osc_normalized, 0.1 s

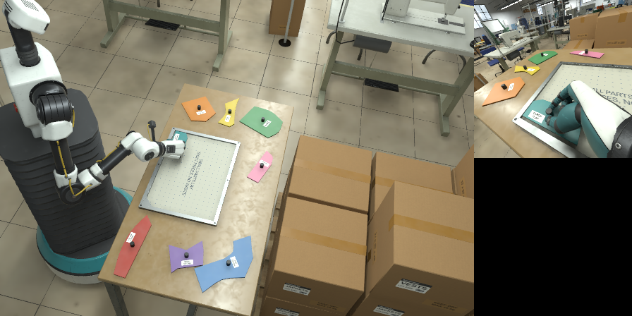R 445 -219 32, 38 63 -67, 86 -51 1, 4, tips 15 32 124, 16 57 126, 6 44 70, -10 40 63, -20 38 55. Base. Camera -11 -1381 1517, 34 52 -78, 88 -47 8

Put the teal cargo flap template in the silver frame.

[0.000, 0.006, -0.009, 0.000, 0.000, 0.000, 1.00, 0.000, 0.000, 0.000, 0.000, 0.000, 0.000, 0.000, 0.000, 0.000, 0.000, 0.000, 0.000, 0.000, 0.000, 0.000, 0.000, 0.000, 0.000]
